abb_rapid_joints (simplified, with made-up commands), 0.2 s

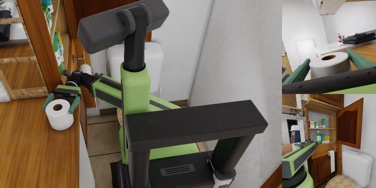R joints -49 4 96 -112 92, 148 477 502, -95 31 10, 31 95 0, 110. Torso joints 475. Camera -589 261 1275, 70 -15 -70, -18 -98 3
MoveAbsJ [-49.4,3.7,96.5,-112.3,92.2], v10, fine, tool0;
g_MoveTo 110.0;
Set_torso [475.0];

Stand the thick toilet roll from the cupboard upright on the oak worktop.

MoveAbsJ [-50.5,4.1,111.4,-112.8,93.1], v300, fine, tool0;
